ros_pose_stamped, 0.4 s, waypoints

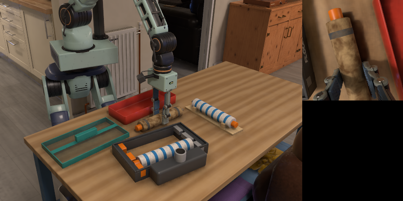R 514 173 34, 0 0 -100, -97 -22 0, 41. Base. Camera 1378 -304 611, -79 40 -46, 44 90 2
pose: {position: {x: 0.5140, y: 0.1725, z: 0.0335}, orientation: {x: 0.782, y: -0.623, z: 0.002, w: 0.000}}
gripper: {position: 0.0408}
base: {forward: 0.0000, left: 0.0000, turn_left: 0.000}

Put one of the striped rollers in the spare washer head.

pose: {position: {x: 0.5140, y: 0.1725, z: 0.0307}, orientation: {x: 0.782, y: -0.623, z: 0.002, w: 0.000}}
gripper: {position: 0.0564}
base: {forward: -0.0001, left: 0.0001, turn_left: 0.000}
